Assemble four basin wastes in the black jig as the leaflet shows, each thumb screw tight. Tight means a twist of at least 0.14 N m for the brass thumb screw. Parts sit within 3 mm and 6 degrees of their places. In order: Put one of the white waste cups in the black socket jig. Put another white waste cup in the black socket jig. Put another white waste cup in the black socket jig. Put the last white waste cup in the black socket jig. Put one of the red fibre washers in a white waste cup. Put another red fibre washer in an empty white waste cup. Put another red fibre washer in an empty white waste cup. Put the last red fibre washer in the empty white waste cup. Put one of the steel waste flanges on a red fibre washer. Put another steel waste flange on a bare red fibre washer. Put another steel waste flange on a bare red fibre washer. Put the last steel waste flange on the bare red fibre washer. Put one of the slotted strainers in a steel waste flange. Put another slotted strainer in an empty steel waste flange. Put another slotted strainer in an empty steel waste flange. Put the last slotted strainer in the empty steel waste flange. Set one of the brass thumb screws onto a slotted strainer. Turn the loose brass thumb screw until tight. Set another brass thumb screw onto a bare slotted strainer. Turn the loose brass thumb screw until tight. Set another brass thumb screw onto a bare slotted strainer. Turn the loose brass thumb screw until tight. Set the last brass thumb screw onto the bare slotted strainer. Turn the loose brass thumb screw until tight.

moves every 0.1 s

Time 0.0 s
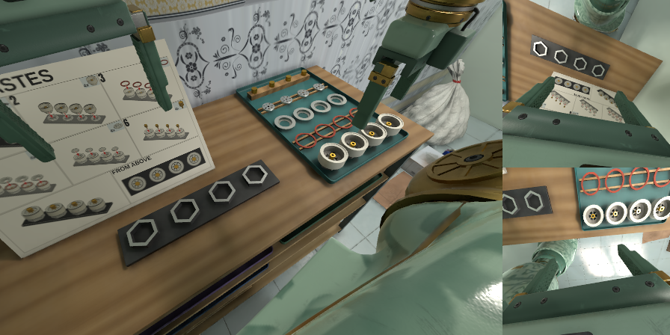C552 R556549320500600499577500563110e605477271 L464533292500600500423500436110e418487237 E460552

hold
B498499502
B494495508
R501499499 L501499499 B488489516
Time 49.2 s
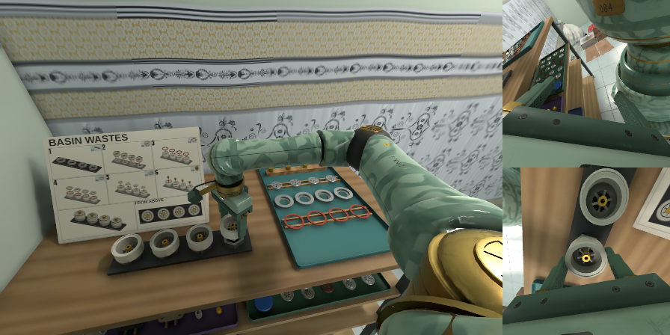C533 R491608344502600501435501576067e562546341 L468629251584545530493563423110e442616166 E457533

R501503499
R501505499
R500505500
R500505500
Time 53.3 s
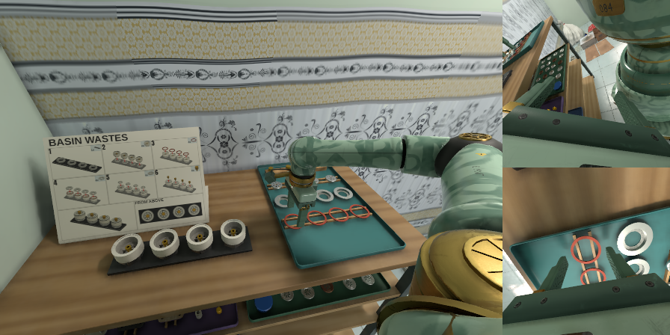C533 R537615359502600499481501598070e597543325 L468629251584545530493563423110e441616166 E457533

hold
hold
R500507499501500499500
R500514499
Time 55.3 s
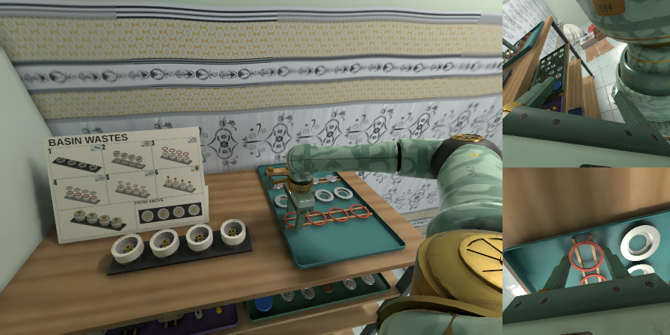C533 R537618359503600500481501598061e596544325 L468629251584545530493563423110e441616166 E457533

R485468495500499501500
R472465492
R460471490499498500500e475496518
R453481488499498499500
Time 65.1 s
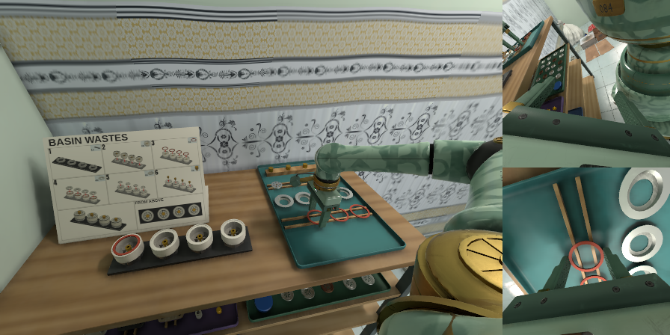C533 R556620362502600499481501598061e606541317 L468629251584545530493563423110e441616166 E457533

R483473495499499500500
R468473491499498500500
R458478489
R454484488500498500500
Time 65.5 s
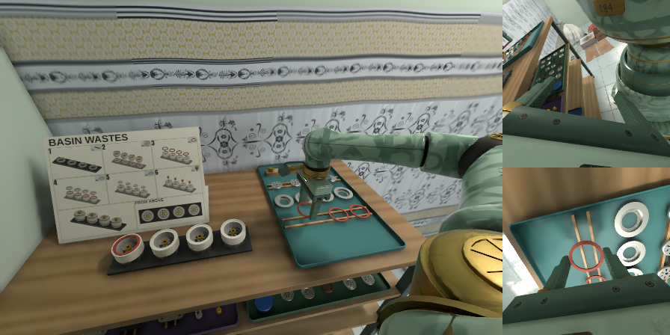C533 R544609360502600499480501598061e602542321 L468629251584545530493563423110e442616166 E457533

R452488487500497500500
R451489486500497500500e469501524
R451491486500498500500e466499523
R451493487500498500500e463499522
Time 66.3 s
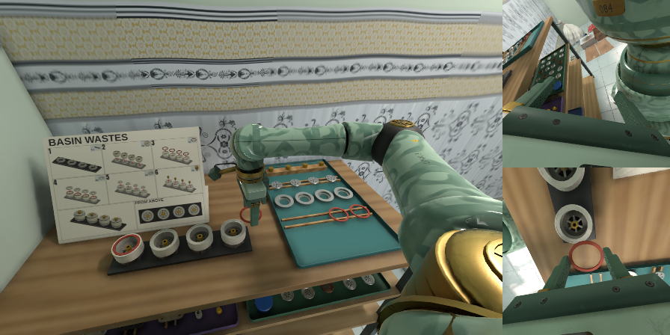C533 R500603349503600500473501596061e571542339 L468629251584545530493563423110e442616166 E457533

R451499486500497501500
R451500487
R451500487501498501500
R450499486501497501500
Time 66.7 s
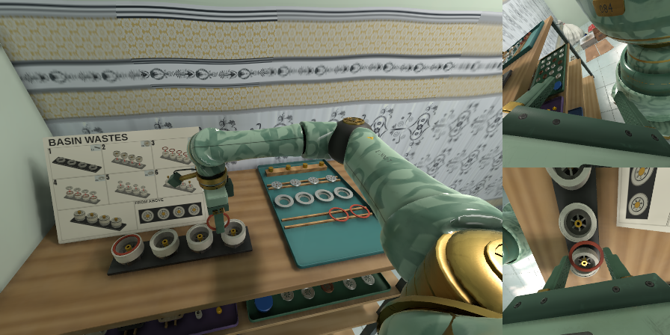C533 R479603344503600501469500595061e550543342 L468629251584545530493563423110e442616166 E457533

R450499487
R451500487500498501500
R452500487500497501500
R454501488
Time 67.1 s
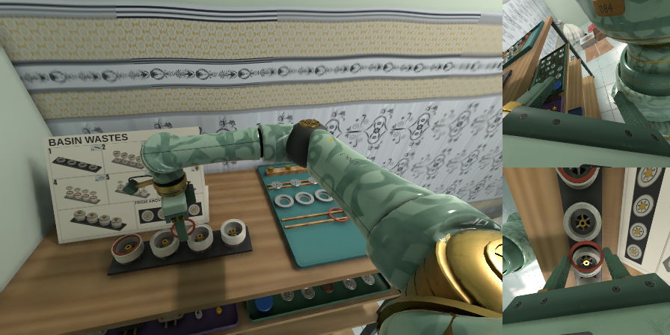C533 R457603338503600501466500594061e528543340 L468629251584545530493563423110e442616166 E457533

R466507491501499501500
R480512495501499501500
R492509498
hold
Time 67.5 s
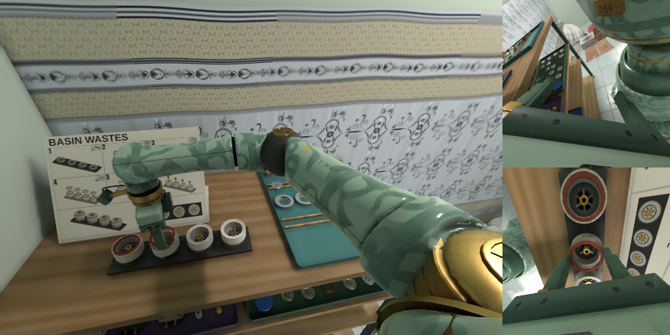C533 R446607336502600502464499593061e518546336 L468629251584545530493563423110e442616166 E457533

hold
hold
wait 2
R501499501
hold
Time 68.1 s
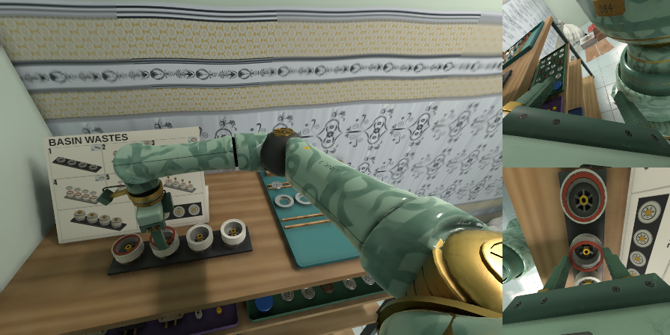C533 R447607336502600502464499593061e518546336 L468629251584545530493563423110e442616166 E457533

hold
hold
R501501499499500499500
R501502499
R501503499499500499500
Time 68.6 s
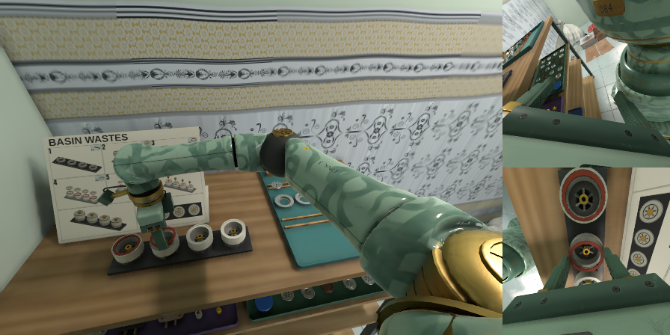C533 R447607336503600501464500593061e518546336 L468629251584545530493563423110e442616166 E457533

R500504500499500499500
R500504500
R500503500
hold
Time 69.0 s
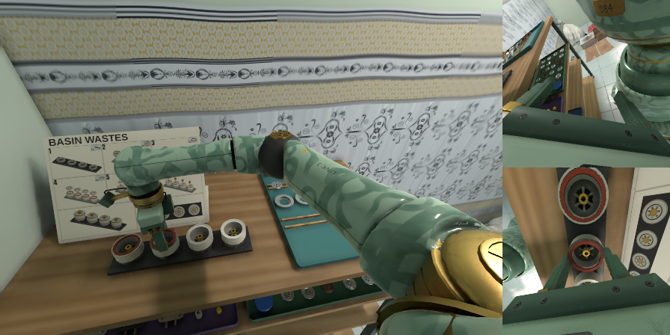C533 R447609336504600500464501593061e517547336 L468629251584545530493563423110e442616166 E457533

R501500499
hold
hold
hold
R500499500500500500510
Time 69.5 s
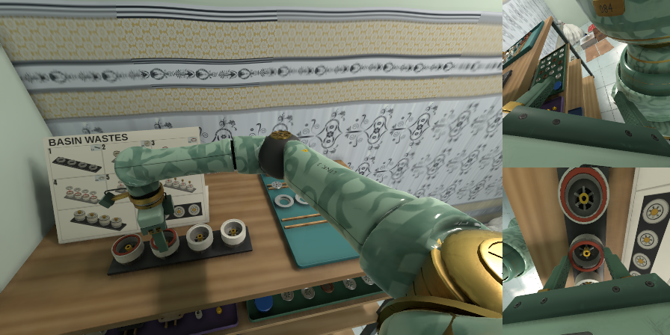C533 R447609336504600500464501593061e517547336 L468629251584545530493563423110e442616166 E457533

hold
hold
hold
R503494500
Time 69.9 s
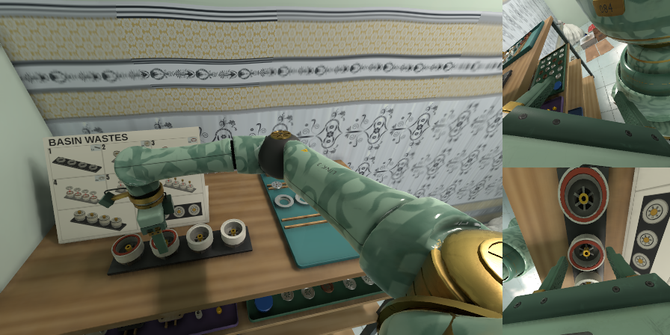C533 R447609336504600500464501593071e517547336 L468629251584545530493563423110e442616166 E457533

R507483501
R519480505
R535486509500501500500
R547494512500502500500
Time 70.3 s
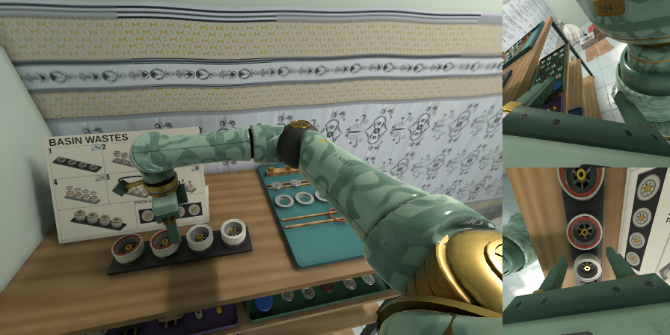C533 R458602339503600500465501594071e526543339 L468629251584545530493563423110e442616166 E457533

R552498513500503500500
R552499513
R552499513500502499500
R552500513500502499500
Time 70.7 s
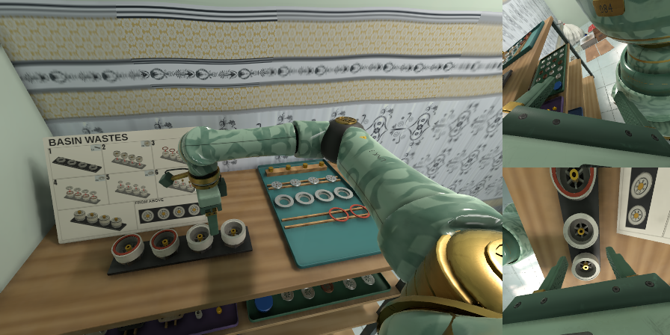C533 R480602344503600501469500595071e548542342 L468629251584545530493563423110e442616166 E457533

R552500513500502500500
R552500513500502500500
R552500513500502499500
R552500513499502499500
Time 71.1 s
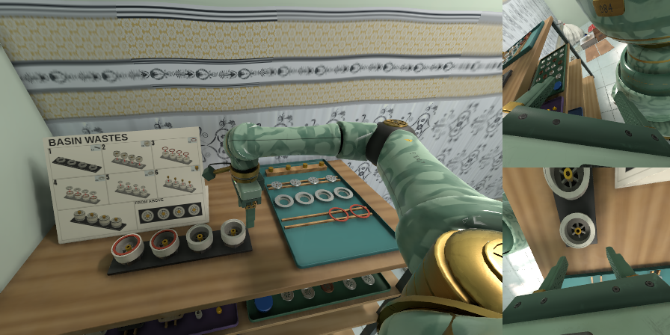C533 R500602349502600500471500596071e570543339 L468629251584545530493563423110e442616166 E457533

R552501513499502499500
R552502512500502500500
R551504512500502500500
R550507513500502499500
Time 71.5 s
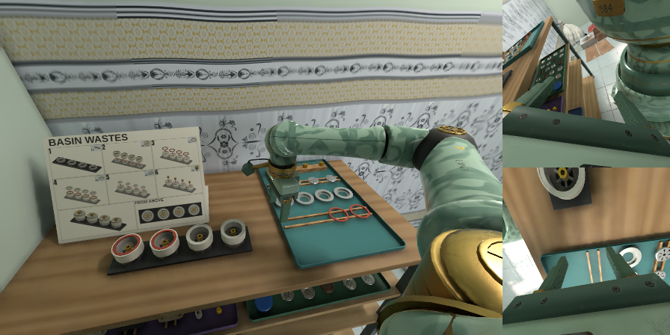C533 R525604354502600499474502597071e590543330 L468629251584545530493563423110e441616166 E457533

R550510513500502499500
R550511513500502500500
R550512513501502500500
R550511512501502500500
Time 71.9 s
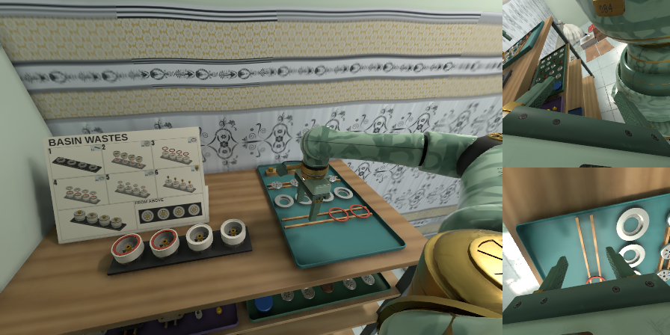C533 R547609359502600499477502597071e603541320 L468629251584545530493563423110e441616166 E457533

R550509512500502500500
R550507512500502500500e518499480
R550505513500503499500e515502482
R542506511
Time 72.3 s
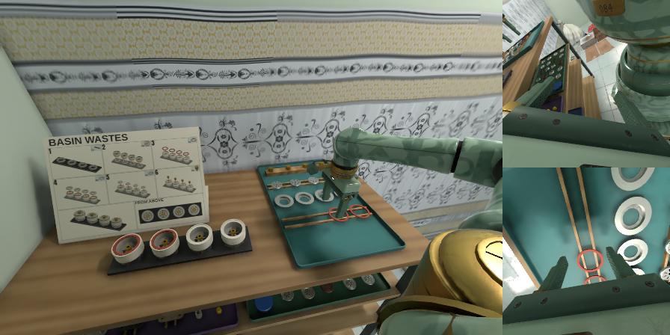C533 R569612365502600498480502598071e611541311 L468629251584545530493563423110e441616166 E457533

R529510507501501500500
R516510504
hold
R501500500
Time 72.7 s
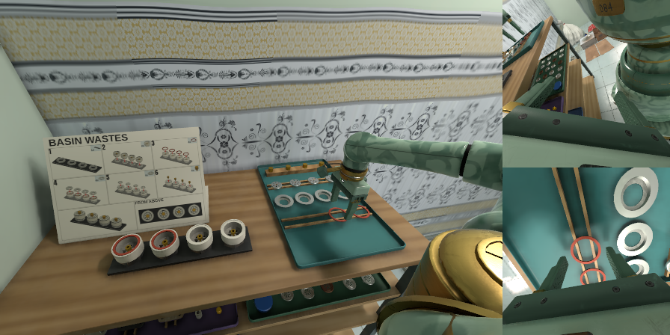C533 R575615366501600499481502598071e613541308 L468629251584545530493563423110e442616166 E457533

hold
R500500499
R500504499
R500511499
R500514500
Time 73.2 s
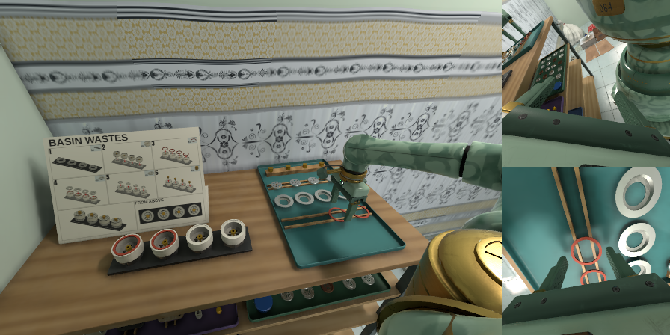C533 R575618366502600499481502598071e612541309 L468629251584545530493563423110e441616166 E457533

R500512500
R499508499
R500503499500500500500
R500500500
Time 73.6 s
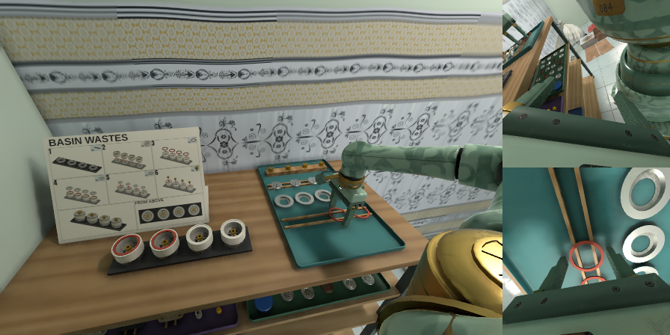C533 R575621366502600498481502598071e612541310 L468629251584545530493563423110e441616166 E457533

hold
hold
R500499500500500500486
hold
hold
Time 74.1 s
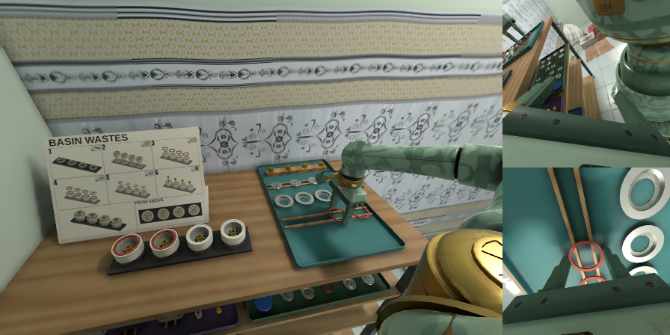C533 R575621366502600498481502598061e611541310 L468629251584545530493563423110e441616166 E457533

hold
R500500499500500500495
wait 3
R499488500
R495477498
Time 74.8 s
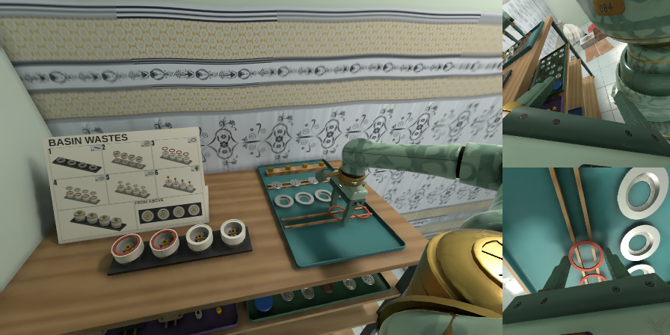C533 R574618366502600499481502598061e612541309 L468629251584545530493563423110e441616166 E457533

R480474494500499500500
R463477490
R453484487499498500500
R449491486499497500500
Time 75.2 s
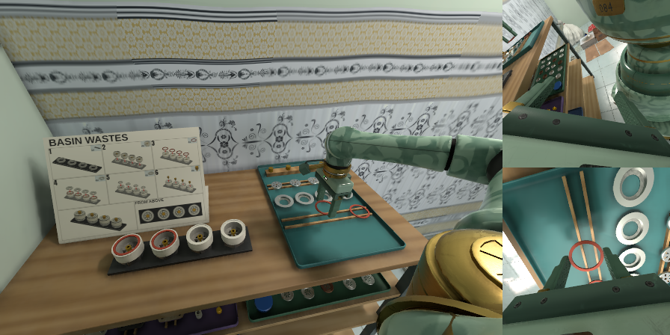C533 R561610362502600499479502598061e610540312 L468629251584545530493563423110e442616166 E457533

R448492486500497500500
R448491486500498500500
R448490486500498501500
R449491486500497501500
